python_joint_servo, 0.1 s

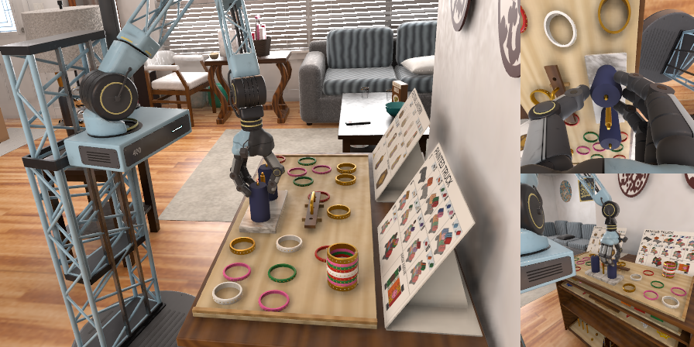R joints -60 41 -57 138 67 37 121, 478 77 141, 1 0 -100, -99 -11 -1, 56, tips 0 -43 176, 30 19 178, 0 37 178, -30 23 179. Torso joints 574. Base. Camera 1045 -1046 723, -41 82 -40, 91 41 -7
arm.servo_j([-1.044, 0.717, -1.003, 2.415, 1.174, 0.644, 2.119])
arm.gripper.move(0.056)
arm.move_thumb(0.000, -0.043, 0.176)
arm.move_index(0.030, 0.019, 0.178)
arm.move_middle(0.000, 0.037, 0.178)
arm.move_ring(-0.030, 0.023, 0.179)
torso.move(0.574)
base.move(0.000, 0.000, 0.000)

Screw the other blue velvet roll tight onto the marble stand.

arm.servo_j([-1.054, 0.708, -1.016, 2.415, 1.159, 0.648, 2.131])
arm.gripper.move(0.058)
arm.move_thumb(0.000, -0.044, 0.176)
arm.move_index(0.030, 0.020, 0.178)
arm.move_middle(0.000, 0.038, 0.178)
